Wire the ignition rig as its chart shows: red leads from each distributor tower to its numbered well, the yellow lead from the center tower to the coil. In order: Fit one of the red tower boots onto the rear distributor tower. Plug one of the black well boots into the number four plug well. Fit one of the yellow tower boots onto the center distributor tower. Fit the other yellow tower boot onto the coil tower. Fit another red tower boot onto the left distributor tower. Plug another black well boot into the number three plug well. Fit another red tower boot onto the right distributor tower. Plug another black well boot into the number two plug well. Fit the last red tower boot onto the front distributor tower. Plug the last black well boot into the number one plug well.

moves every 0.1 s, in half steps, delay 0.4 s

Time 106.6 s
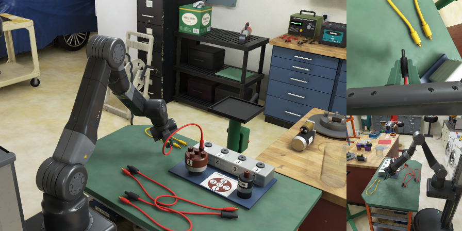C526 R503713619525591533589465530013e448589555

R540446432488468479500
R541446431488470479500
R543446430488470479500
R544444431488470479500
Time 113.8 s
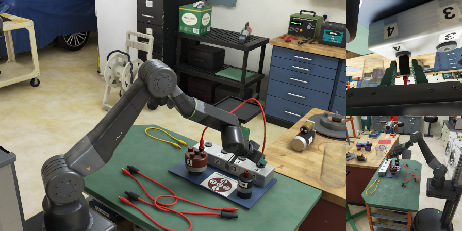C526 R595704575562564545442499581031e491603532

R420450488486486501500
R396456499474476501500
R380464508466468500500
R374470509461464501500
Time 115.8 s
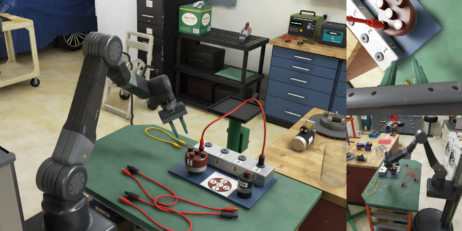C526 R515696613541590485411535471031e447592560

R491536597454480498500
R486538579457484499500
R486540552461488501500
R488546528467490502500
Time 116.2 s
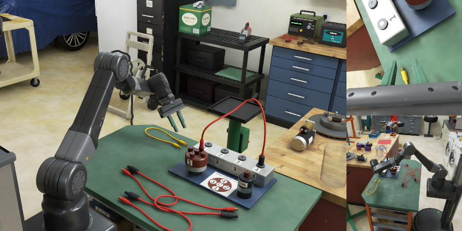C526 R515702635545582465417525450031e448611579

R498542504477494502500
R509534489
R514518485
R507506490500500500500
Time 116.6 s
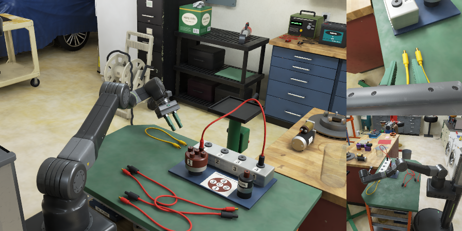C526 R511711651550569447423506436031e447646599

hold
hold
hold
hold
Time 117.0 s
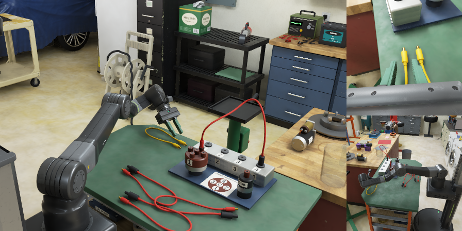C526 R513717650550565443424500435031e448659601

R502498496
R504498495
hold
R501498494
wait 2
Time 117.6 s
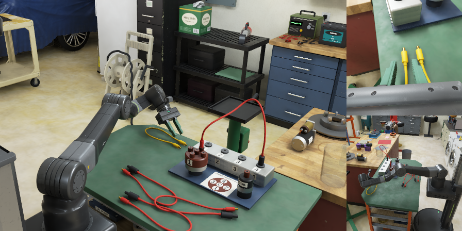C526 R513717650550565442424500435031e448660601

R506506491498498497500
R514514485494496495500
R518520480493496493500
R519524479494496495500
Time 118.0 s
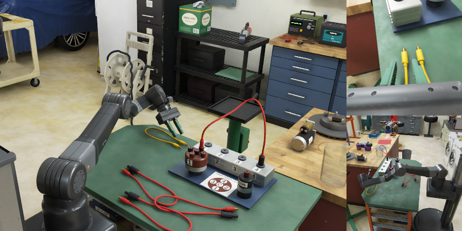C526 R513717649550565442424500435031e448659601

R518520477495498496500
R516516478
R513512483
R511508487
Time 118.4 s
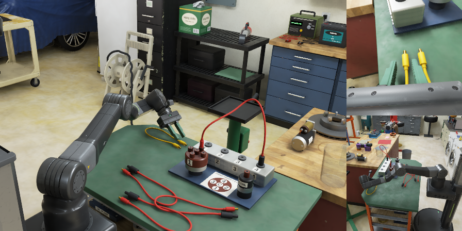C526 R516721647554560441426500433031e448660601

R506504491
hold
hold
R502502496500500500469
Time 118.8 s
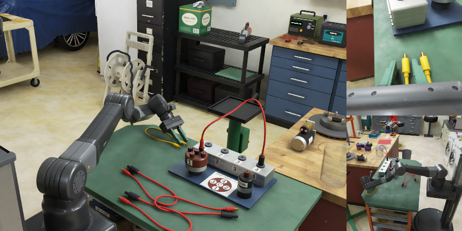C526 R519724643555559440426500432031e450659601

hold
hold
hold
hold
hold
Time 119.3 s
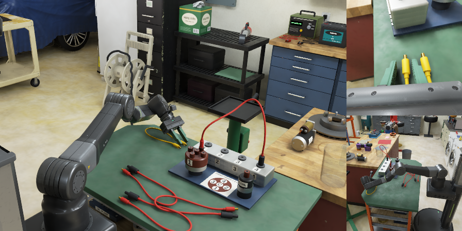C526 R519725643555559440426500432031e451659600

hold
hold
R502486496
R504470495501500502500
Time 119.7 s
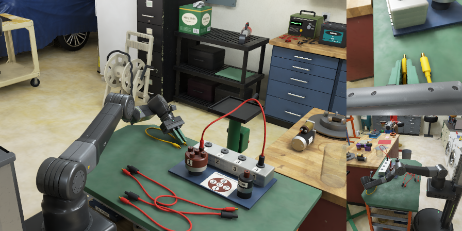C526 R519725643555558440426500432009e451659600

R505450489506502505500
R507440483511502509500
R511444470518504514500
R514454461524508520500
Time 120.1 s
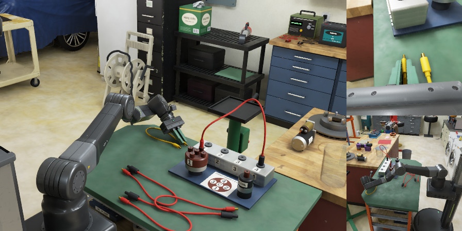C526 R520724643555558440426500432009e451658600

R512462455529510523500
R507468451529510523500
R501470447529510523500
R500470446529510523500
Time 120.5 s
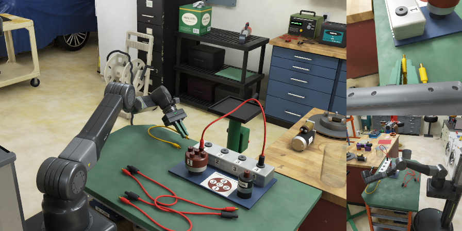C526 R521713640550566444425500433009e452643596

R504468443531510522500
R502470442530510521500
R503468439530510521500
R503466439530508521500
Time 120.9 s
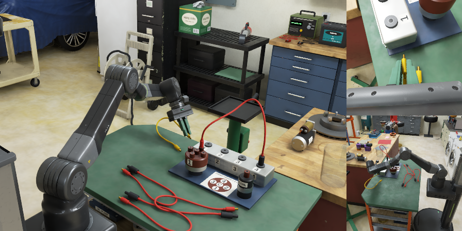C526 R523707630534584457421501439009e456622584

R503464436531508519500
R500464436533508518500
R500462436533508518500
R500462438531508519500
